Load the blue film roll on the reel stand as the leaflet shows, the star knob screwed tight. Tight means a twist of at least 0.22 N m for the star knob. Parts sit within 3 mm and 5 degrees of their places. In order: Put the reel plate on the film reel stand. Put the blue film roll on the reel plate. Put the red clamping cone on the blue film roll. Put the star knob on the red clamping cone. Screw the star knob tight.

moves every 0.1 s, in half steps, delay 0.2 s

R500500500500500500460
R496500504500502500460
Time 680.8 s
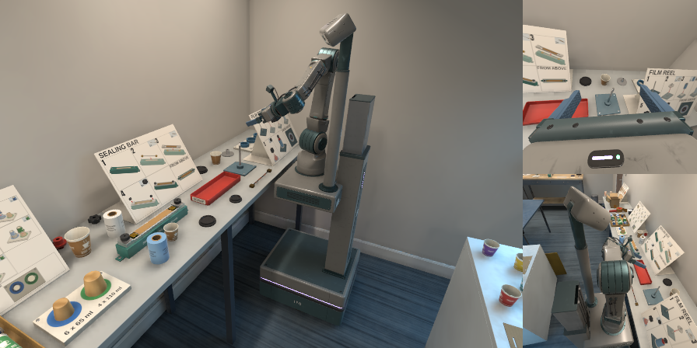C526 R497596579435544562556472578110e579538612

R489500509498502500460
R475500518496504500473
R462500526494508500500
R444502538492512499500
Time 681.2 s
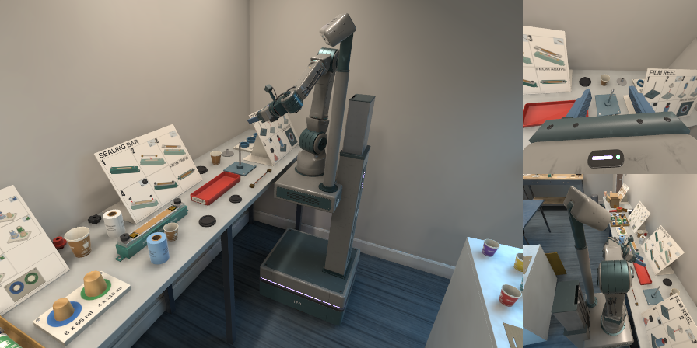C526 R494596581436545563557473577050e579538612

R433504548490516499500
R426502561488518501500
R424502567486518501500
R427502575486518501500
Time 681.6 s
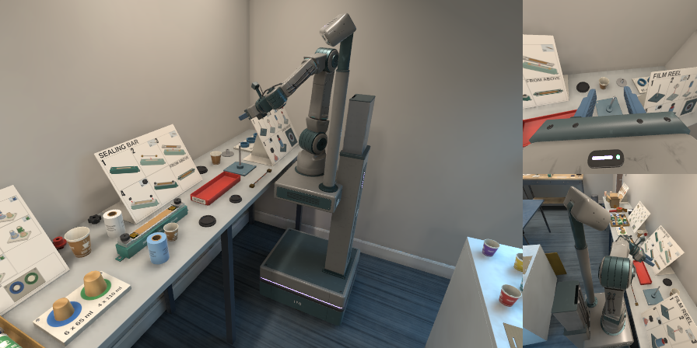C526 R480596591444550566566478572051e574537608

R431502581486520501500
R437502586486520501500
R444506590486520499500
R451514587486520499500
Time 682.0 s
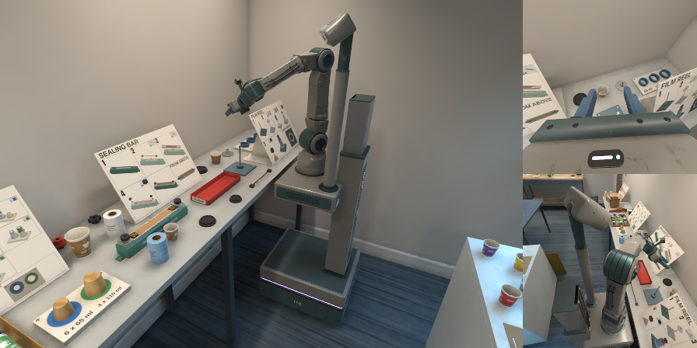C526 R465597609455557568576485563051e567537606

R457526581486518501500
R467544572486518501500
R474560566486520501500
R482574559486520501500
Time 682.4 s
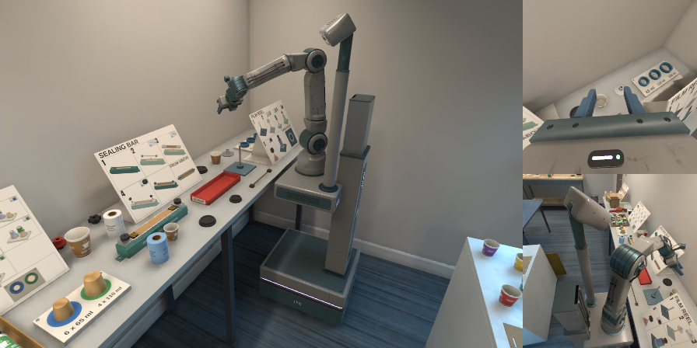C526 R455603627465565568585491552051e558538604

R491588553488520501500
R497596548488520501500
R497600546486520499500
R497600546486518499500
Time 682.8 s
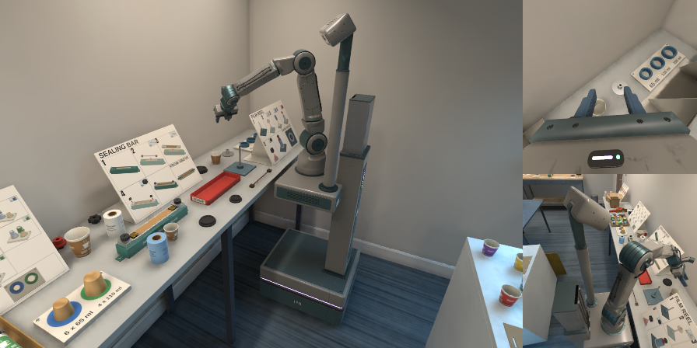C526 R452621639475571566592496539051e546540603

R497600546486518501500e432524496
R497598544486520501500
R497592540488518499500
R498580536488514499500
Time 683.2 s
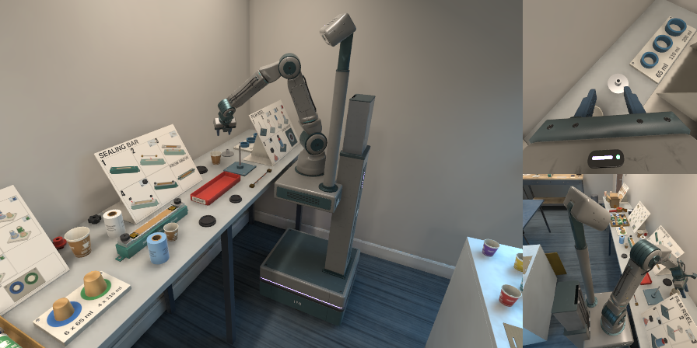C526 R451644649485578561597499525051e530545603

R498564530490512501500
R499546522494510500500
R499530512496506500500
R500516506
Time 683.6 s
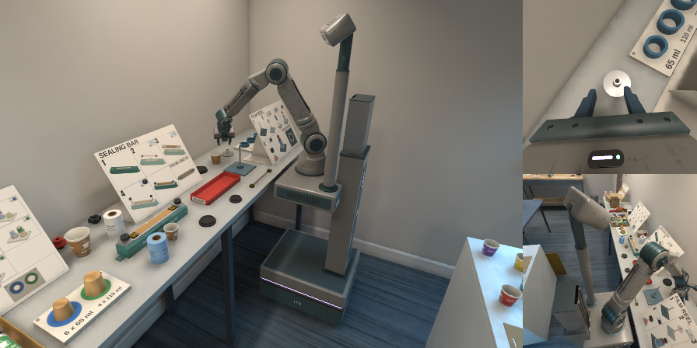C526 R451658656491582556599500515051e519551605

hold
hold
hold
hold
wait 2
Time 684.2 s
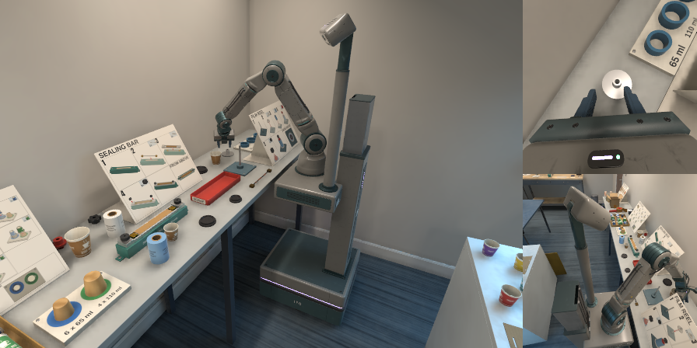C526 R451660657492583556599500515051e518552606

R508500505
R515504513498502500500
R517518523
R514532529
R506540528
R501540522
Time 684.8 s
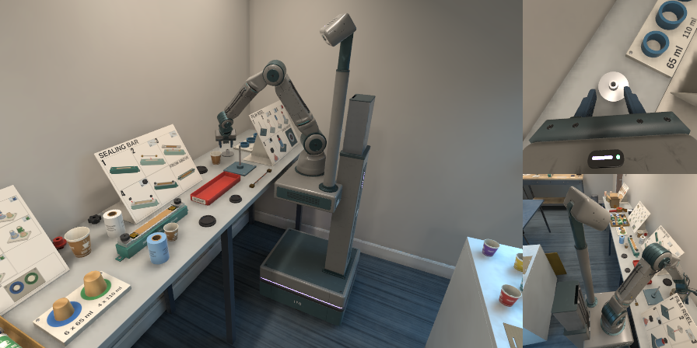C526 R454663660492583555599500514051e517553607

R499532512
R498520506
R500508502
hold
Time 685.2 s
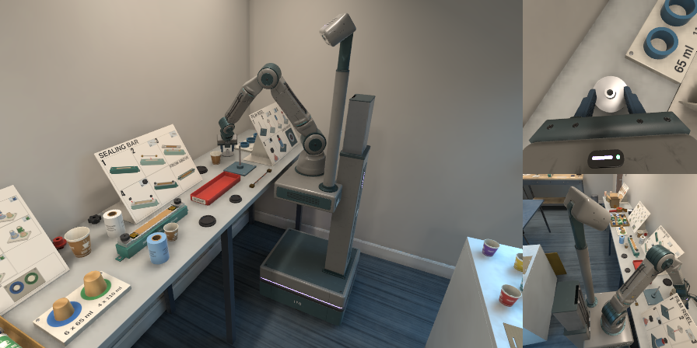C526 R454671664492583555599500514051e512556608

R500500500
R500500500500500500460
R500500500500500500460
R500500500500500500460
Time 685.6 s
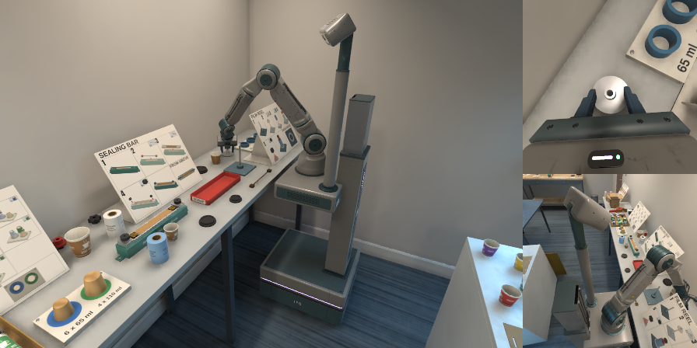C526 R454671664492583555599500514051e511556608

R500500500500500500479
hold
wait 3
R500494500
R500486500
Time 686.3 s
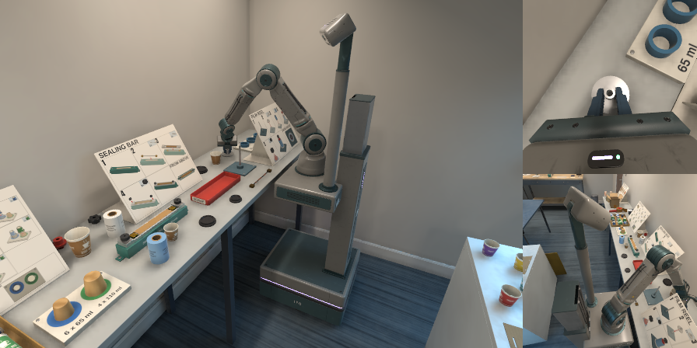C526 R454672664492583555599500514021e511556608

R500474498
R498462494500498500500
R493444490500496500500
R491430487500494500500
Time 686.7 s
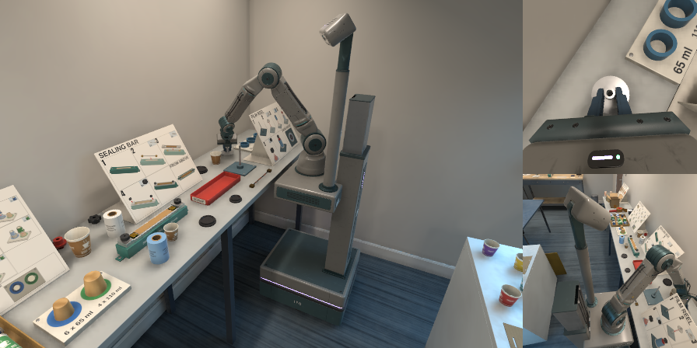C526 R454666664492583555599500515021e515554608

R489416481500492500500
R486408477500490500500
R484406473500488500500
R482404471500486500500
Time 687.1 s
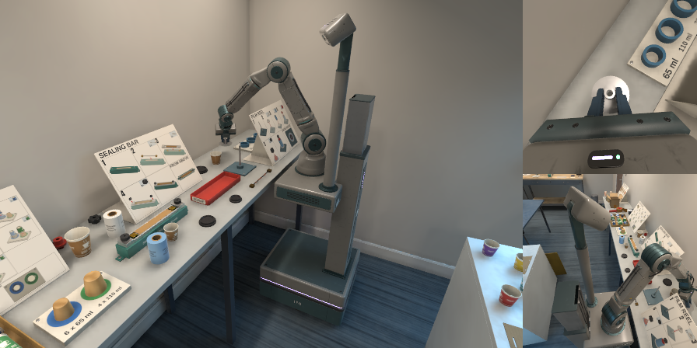C526 R451646659488583554598500522021e526547609

R486408467500486500500
R490414465500488500500
R499426456500488500500
R509442445500488500500
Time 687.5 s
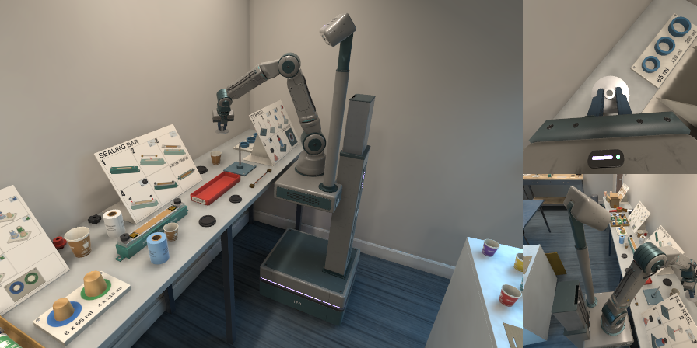C526 R448628653483583553595500530021e537543608

R520460433500488500500
R529476424500488500500
R539488415500486500500
R547496413500486500500
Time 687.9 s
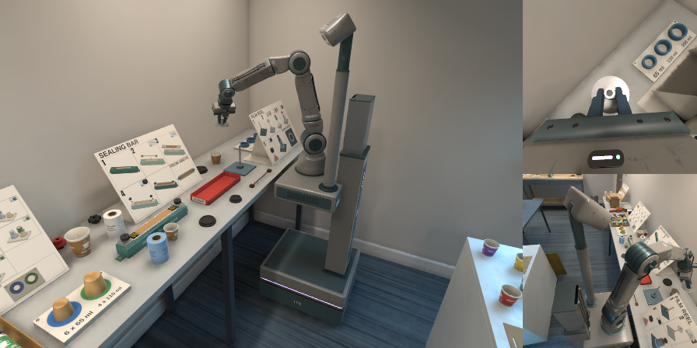C526 R452619638478583551592500539021e548539606

R551504415500488498500
R555508416500488498500
R559514422500488500500
R564520432500488500500
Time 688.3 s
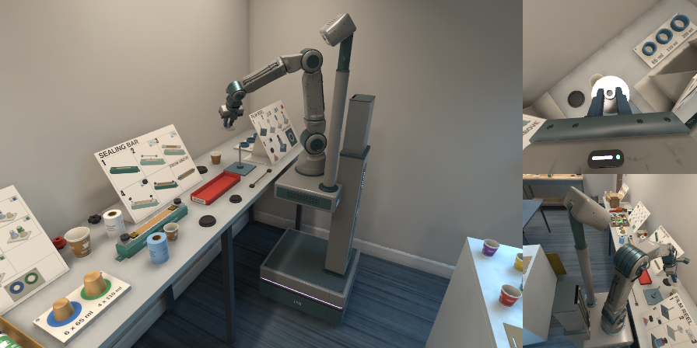C526 R463619619473583549588500548021e560538605

R566526442500488498500
R565530450498488498500
R558526460498490500500
R546522469500494500500
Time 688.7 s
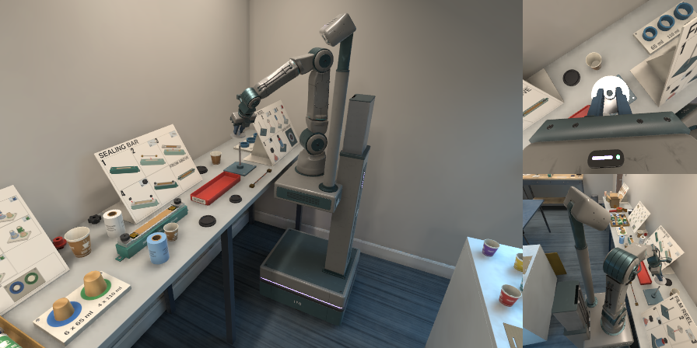C526 R478625606469583546583500556021e570537606

R533516480500496498500
R519510487500496498500
R510504495
hold
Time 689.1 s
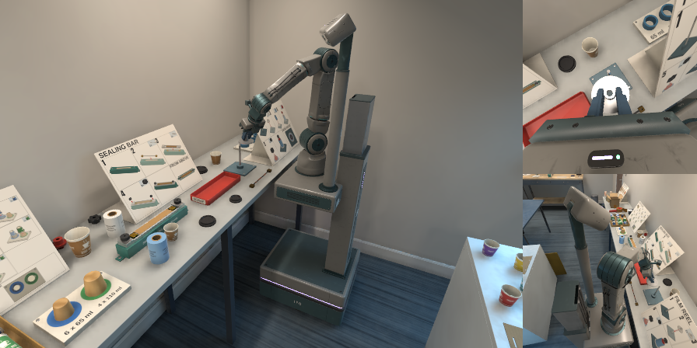C526 R485628601467583545580500560021e575537607

hold
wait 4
R494500506
R485502517
R474506532
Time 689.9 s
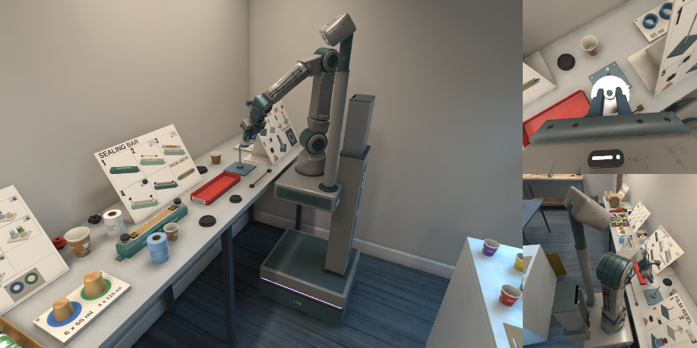C526 R485629601467583545580500560021e575537607

R465508542
R465508544
R470508538
R480512525500500502500
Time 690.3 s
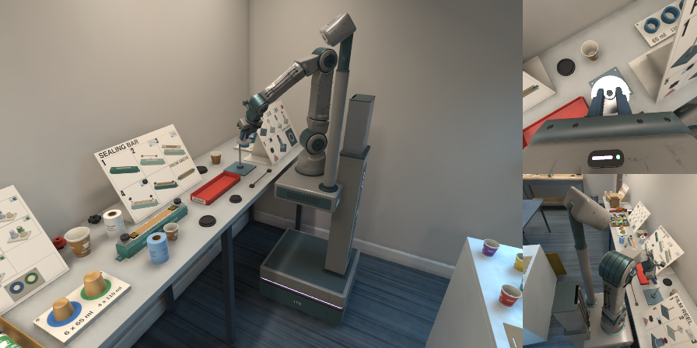C526 R479630608467583545580499560021e570537606

R491516513
R498528504
R500542500
R500556500
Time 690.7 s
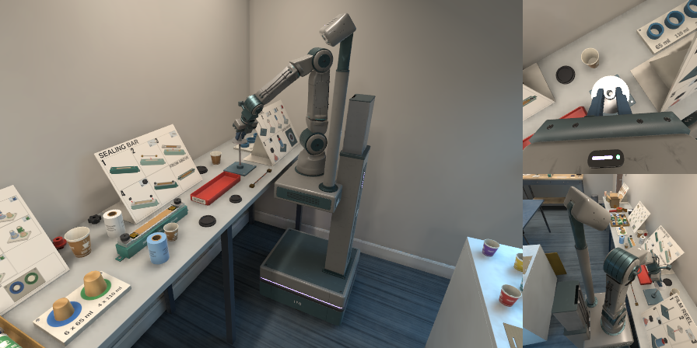C526 R475633613467583545580500560021e566537606

R500564500
R500568498
R500568498
R500566500
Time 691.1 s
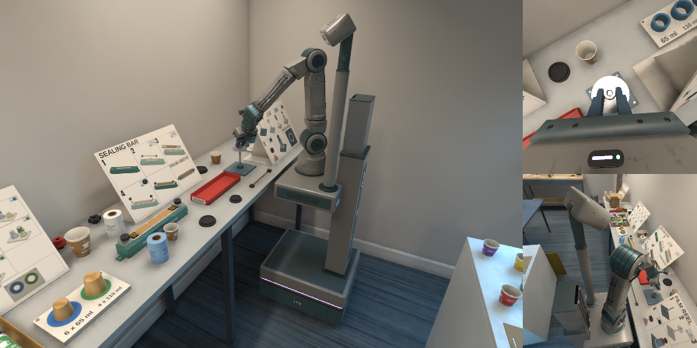C526 R475646613467583545580500560021e556538604

R500564500e443514480
R500554500
R502540500
R500524500
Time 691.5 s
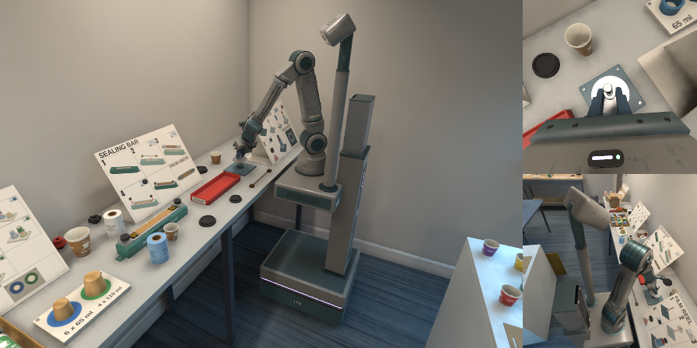C526 R475661613467583545580500560021e544541600

R500512500
hold
hold
R500506500500500498529
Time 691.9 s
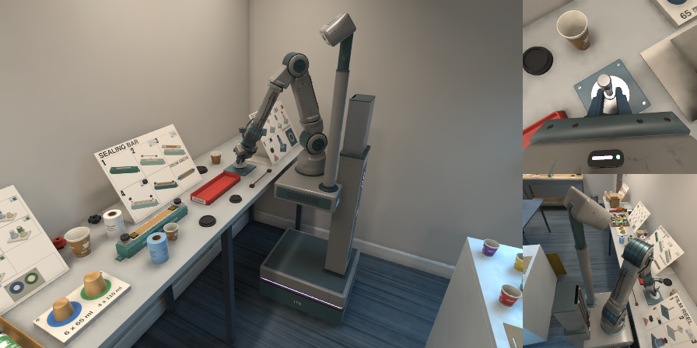C526 R475665613466583545580500560021e540542599

hold
hold
hold
hold
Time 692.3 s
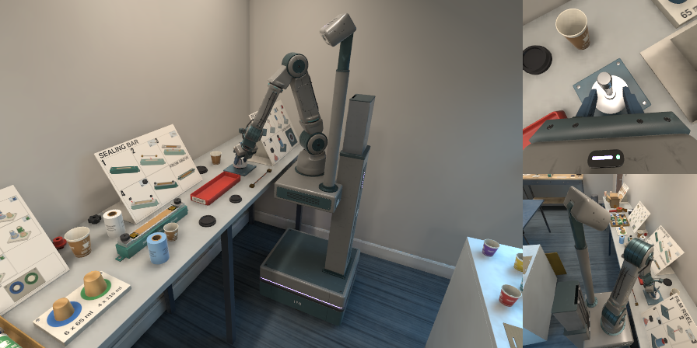C526 R475666613467583545580499560050e540542598

R500498500
hold
hold
hold
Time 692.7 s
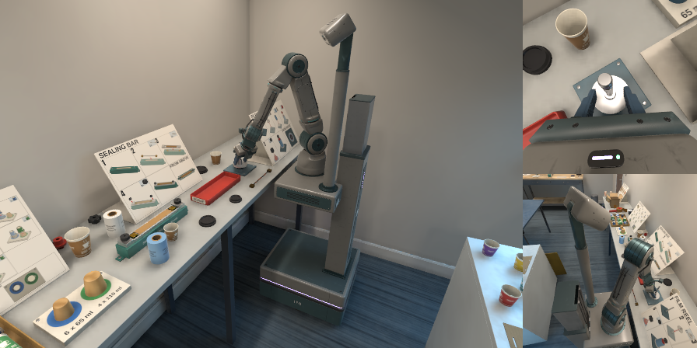C526 R475666613467583545580499560050e540542599

R504496496
R507488490
R513478481
R516470473
R518458465502498502500
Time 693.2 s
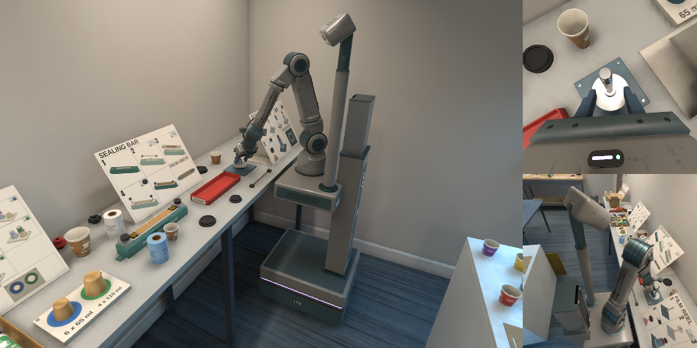C526 R477663610467583545580500560050e543541599

R517448459504494504540
R511440455506490508500
R503438456509488509500
R497438456513486511500
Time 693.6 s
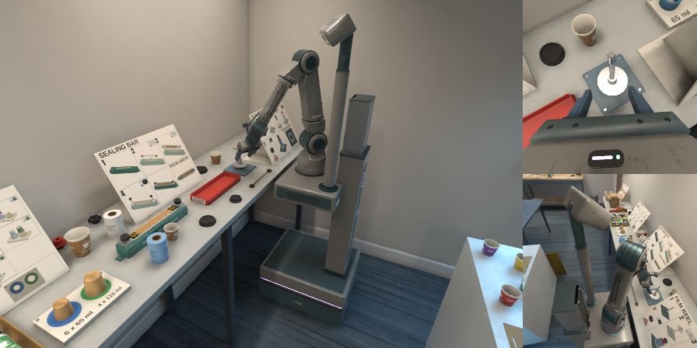C526 R480652602462580546578501563090e555538601

R491440460515482513500
R488448469513484513500
R488458475511486511500
R491472483508490507500
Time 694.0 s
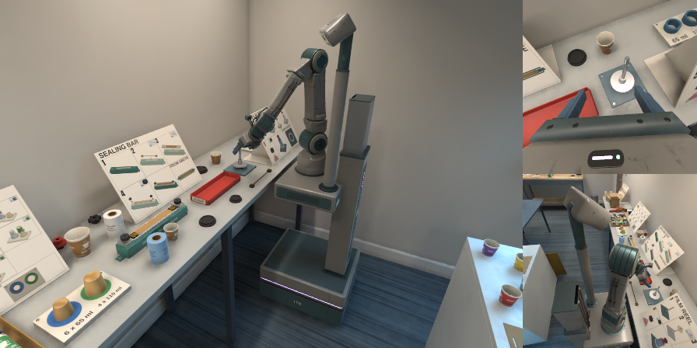C526 R479638592448571548569501573090e562537602

R493482488506494506500
hold
hold
hold
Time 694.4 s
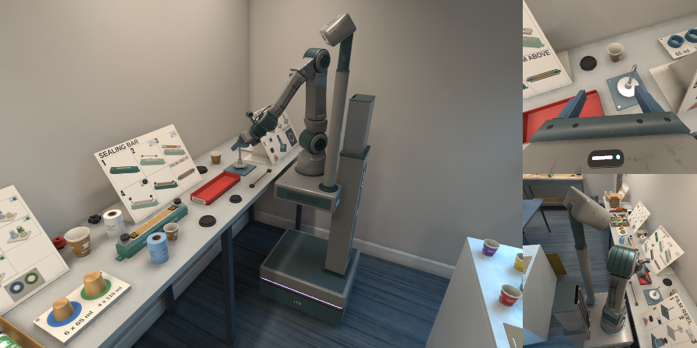C526 R478635590444567548566500575090e564537602

R500500500
hold
B499500503
B497500510
B496500518
B494500525
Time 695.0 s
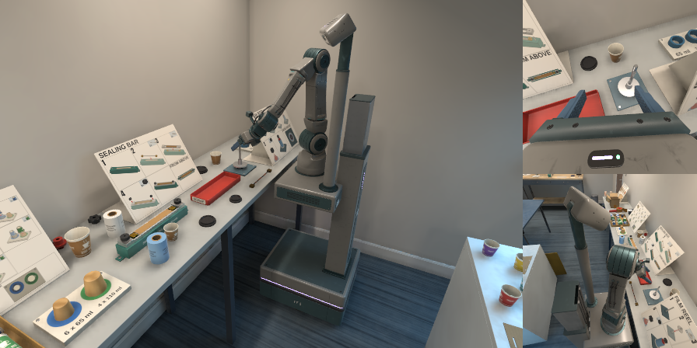C526 R478635589444567548565500576090e564537602

B492500531
B490500538
B489500544
B487499549
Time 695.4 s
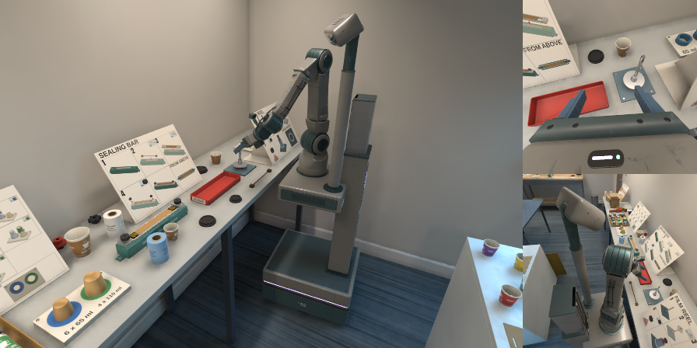C526 R483635578440567543558500582090e567537599

R500500498500498500500 B485499555
B484499560
B483499564
B482499568
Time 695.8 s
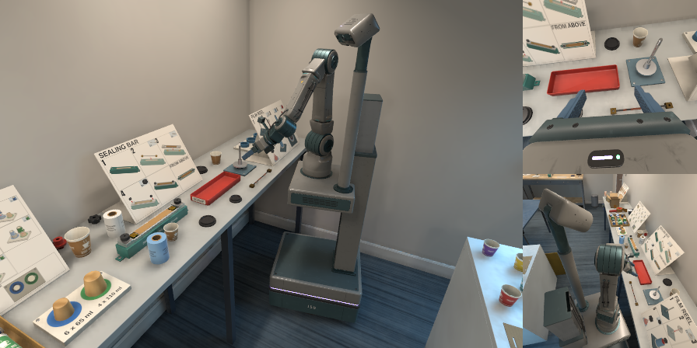C526 R493635559433567532543500590090e573537594

B481499573
B480498577
B479498580
B479498581
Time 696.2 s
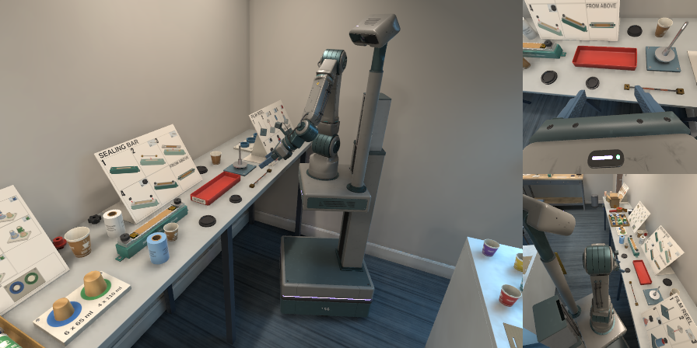C526 R512635538428567516522500597090e583537589

B479498581
B478498583
B477498584
B478498584
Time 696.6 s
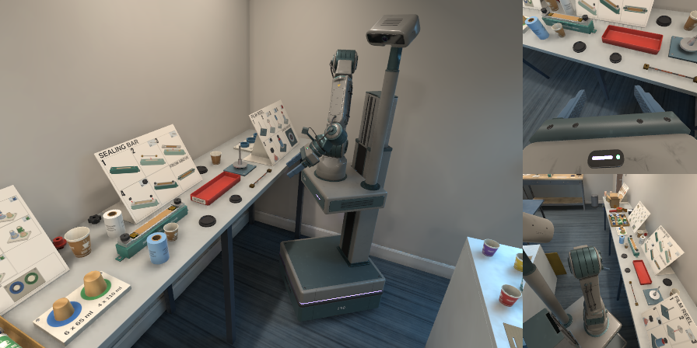C526 R538635519426567498498500600090e594537586

B478498583
B478498581
B479498579
B480498577
